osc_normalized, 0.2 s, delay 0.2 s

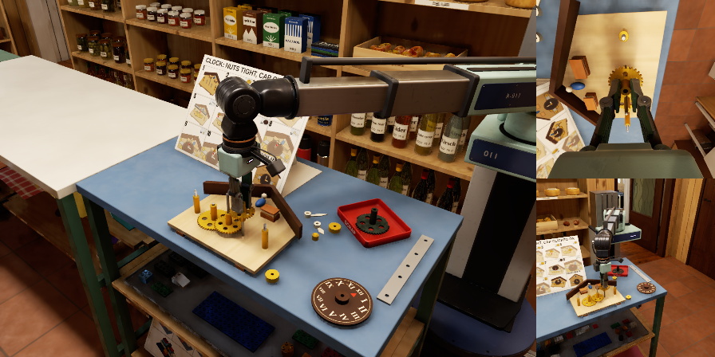R 759 -421 108, 0 0 -100, 100 0 0, 14. Base. Camera 1303 66 621, -67 -52 -53, -61 79 0

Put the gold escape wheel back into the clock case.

[0.000, 0.000, -0.107, 0.000, 0.000, 0.000, 0.91, 0.000, 0.000, 0.000]
